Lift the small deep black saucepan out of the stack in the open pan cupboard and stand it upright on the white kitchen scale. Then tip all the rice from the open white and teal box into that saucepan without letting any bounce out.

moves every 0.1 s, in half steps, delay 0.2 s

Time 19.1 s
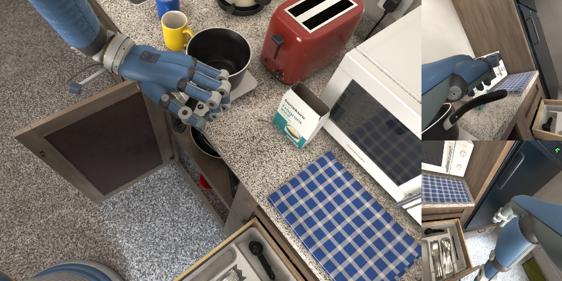C564 R497635211499600500599501484154t526483696i537667699m507668700r478668694e418528122 L494662340551579467419557512000t607347627i541371668m508365677r477374669e427531330

L469446456478468491500
L475458464484474492500e481478485
L481470472488482494500e498490481
L489482483e511498484
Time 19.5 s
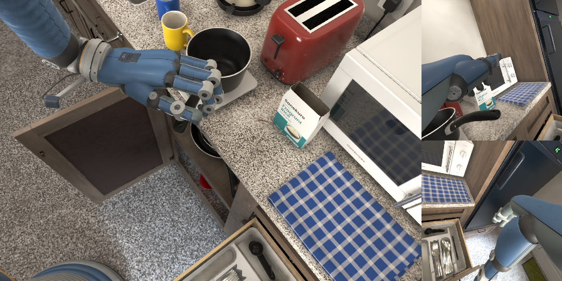C564 R497635212499600500599501484154t526483696i537667699m507668700r478668694e419528122 L491652333560574470421561491000t607347627i541371668m508365677r477374669e420523327

hold
hold
hold
hold
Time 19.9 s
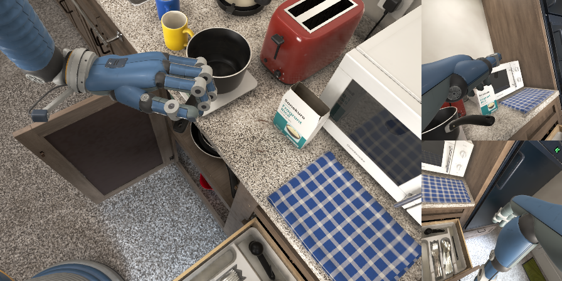C564 R498635211500600500599500484154t526483696i537667699m507668700r478668694e419528122 L489649331564571471423562483000t607347627i541371668m508365677r477374669e420522324

hold
hold
L496496495
hold
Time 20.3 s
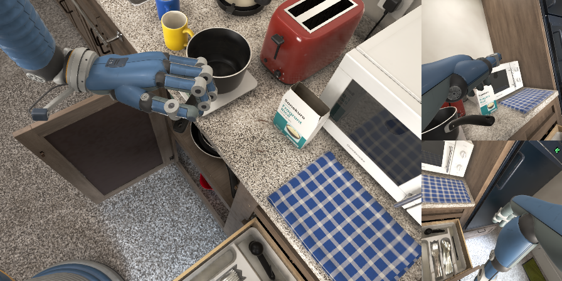C564 R497635212500600500599500484154t526483696i537667699m507668700r478668694e419528122 L489649331563571470423562484000t607347627i541371668m508365677r477374669e420522324

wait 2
Lt500501500i500500501
Lt512516510i500495511m500498502r500502499
Lt517562540i500477525m501492509r500515493
Lt488608563i500468526m501484515r502543476
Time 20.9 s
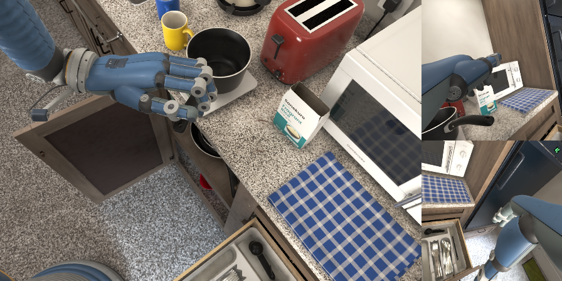C564 R497635212500600500599500484154t526483696i537667699m507668700r478668694e419528122 L489649331563571470423562484000t610352630i541369672m508364678r477374669e420522324

Lt427635556i501469513m502475517r504552456
Lt409606527i500487504m502484510r504538452
Lt440550505i500500502m501492504r503516470
Lt480523496i500503502m500494502r501504487
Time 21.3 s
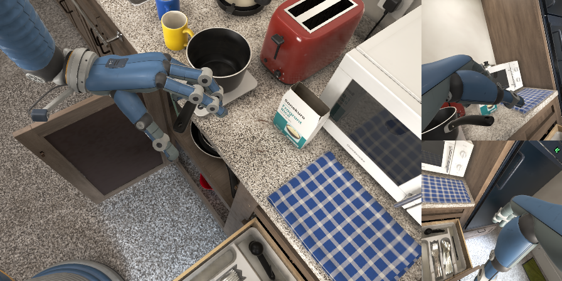C564 R497635211500600500599500484154t526483696i537667699m507668700r478668694e419528122 L489649330563572471423562484135t555495701i542330697m511338698r480430623e420522324

Lt490509497r501502493
hold
hold
L510496493497494500500t498495501i500501500
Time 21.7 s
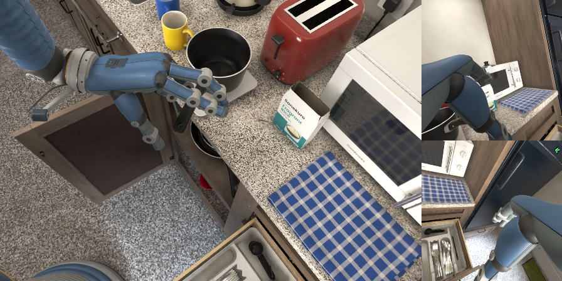C564 R497635212500600500599500484154t526483696i537667699m507668700r478668694e419528122 L489649331563571470423562484153t528517696i542335699m511332700r482435608e420522324

L526496485493488498500t499491502m500502500r500500498
L552496473488478494500t500497501i500501500m500503500r500500499
L575498463484470492500t500500501i500497499m501500500
L588498458480462490500t500502500i501493498m500504500
